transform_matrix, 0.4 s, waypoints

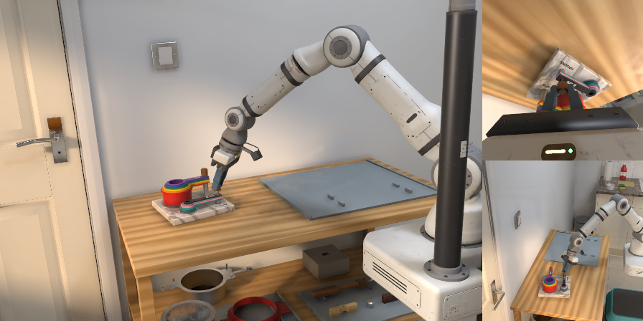R 568 446 86, 26 29 -92, -75 67 0, 21. Base. Camera -833 854 571, 91 -32 -27, -34 -94 -6
matrix: -0.614 -0.747 0.257 0.568 -0.686 0.665 0.294 0.446 -0.391 0.004 -0.921 0.086; gripper: 0.021
base: 0.000 0.000 0.000

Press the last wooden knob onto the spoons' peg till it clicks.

matrix: -0.613 -0.747 0.257 0.569 -0.686 0.665 0.294 0.447 -0.391 0.004 -0.921 0.072; gripper: 0.011
